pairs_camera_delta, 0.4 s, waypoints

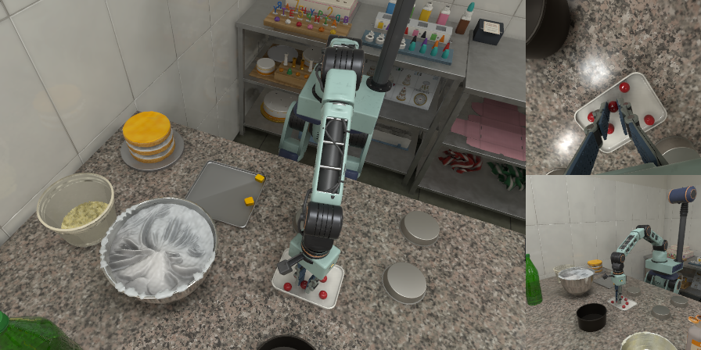R 106 269 929, -4 65 76, -74 -52 41, 19. Base. Camera 1784, 3 -65 -76

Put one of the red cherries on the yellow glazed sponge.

position x=-8 y=-30 z=-21 rotation rx=+0.3 ry=+0.0 rz=+0.0 grip=-1 | base forward=+0 left=+0 turn_left=+0.0
